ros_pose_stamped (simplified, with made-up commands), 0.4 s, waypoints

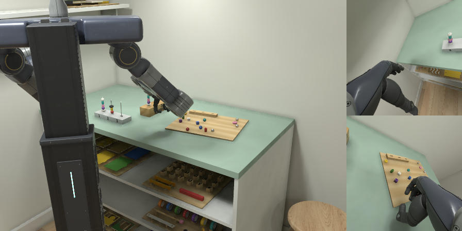R 397 -393 83, 1 -3 -100, 17 -99 3, 15, tips 17 26 106, 17 68 108, 6 43 74, -10 40 66, -21 39 60. L 495 182 218, 0 0 -100, -100 0 0, 96, tips 15 12 123, 21 -106 124, 4 -106 125, -13 -107 122, -28 -104 102. Base. Camera -1185 -183 683, 92 -15 -36, -17 -99 -2
right_pose: {position: {x: 0.3965, y: -0.3928, z: 0.0833}, orientation: {x: 0.996, y: 0.084, z: 0.003, w: 0.014}}
right_gripper: {position: 0.0147}
right_thumb: {thumb_x: 0.0174, thumb_y: 0.0259, thumb_z: 0.1058}
right_index: {index_x: 0.0173, index_y: 0.0680, index_z: 0.1078}
right_middle: {middle_x: 0.0057, middle_y: 0.0431, middle_z: 0.0739}
right_ring: {ring_x: -0.0103, ring_y: 0.0402, ring_z: 0.0660}
right_little: {little_x: -0.0209, little_y: 0.0387, little_z: 0.0596}
left_pose: {position: {x: 0.4955, y: 0.1817, z: 0.2184}, orientation: {x: 0.707, y: -0.707, z: -0.001, w: 0.000}}
left_gripper: {position: 0.0960}
left_thumb: {thumb_x: 0.0150, thumb_y: 0.0120, thumb_z: 0.1231}
left_index: {index_x: 0.0211, index_y: -0.1057, index_z: 0.1242}
left_middle: {middle_x: 0.0040, middle_y: -0.1062, middle_z: 0.1253}
left_ring: {ring_x: -0.0125, ring_y: -0.1069, ring_z: 0.1215}
left_little: {little_x: -0.0281, little_y: -0.1044, little_z: 0.1022}
base: {forward: 0.0000, left: 0.0000, turn_left: 0.000}

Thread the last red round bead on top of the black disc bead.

right_pose: {position: {x: 0.3267, y: -0.4844, z: 0.0585}, orientation: {x: 0.988, y: -0.155, z: -0.003, w: 0.018}}
right_gripper: {position: 0.0144}
right_thumb: {thumb_x: 0.0174, thumb_y: 0.0258, thumb_z: 0.1059}
right_index: {index_x: 0.0172, index_y: 0.0683, index_z: 0.1075}
right_middle: {middle_x: 0.0056, middle_y: 0.0431, middle_z: 0.0741}
right_ring: {ring_x: -0.0104, ring_y: 0.0403, ring_z: 0.0660}
right_little: {little_x: -0.0205, little_y: 0.0387, little_z: 0.0596}
left_pose: {position: {x: 0.4953, y: 0.1817, z: 0.2183}, orientation: {x: 0.707, y: -0.707, z: -0.001, w: 0.000}}
base: {forward: -0.0001, left: 0.0001, turn_left: 0.000}
